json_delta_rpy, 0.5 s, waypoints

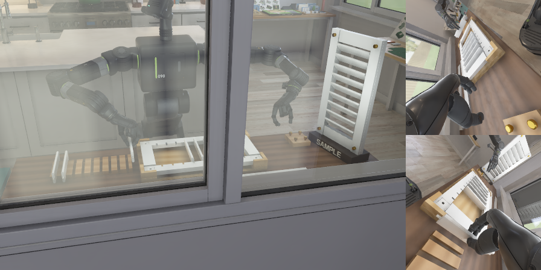R 461 -245 890, 21 7 -98, 6 100 8, 5, tips 14 36 124, 23 55 126, 6 56 125, -10 43 56, -22 42 51. L 462 458 907, 42 5 -91, -12 99 0, 53, tips 15 -13 124, 24 -81 126, 6 -81 125, -10 -40 66, -22 -39 59. Base. Camera 1936 -357 1653, -86 25 -45, 27 96 1

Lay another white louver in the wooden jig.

{"right": {"position": {"x": 12.9, "y": 172.4, "z": -0.9}, "rotation": {"roll": 3.9, "pitch": -0.3, "yaw": 0.0}, "grip": 0.00, "thumb": {"thumb_x": 2.5, "thumb_y": 17.6, "thumb_z": -6.0}, "index": {"index_x": -2.1, "index_y": -10.6, "index_z": -3.9}, "middle": {"middle_x": -0.1, "middle_y": -7.9, "middle_z": -3.9}, "ring": {"ring_x": -0.5, "ring_y": -0.5, "ring_z": 0.6}, "little": {"little_x": 0.4, "little_y": 0.0, "little_z": -0.2}}, "left": {"position": {"x": 0.2, "y": 0.3, "z": -0.6}, "grip": 0.56, "thumb": {"thumb_x": -0.2, "thumb_y": -0.3, "thumb_z": 0.0}, "index": {"index_x": 0.0, "index_y": 0.1, "index_z": 0.0}, "middle": {"middle_x": 0.0, "middle_y": 0.2, "middle_z": 0.5}, "ring": {"ring_x": -0.1, "ring_y": 0.6, "ring_z": -0.6}, "little": {"little_x": 0.5, "little_y": -0.2, "little_z": -0.4}}}
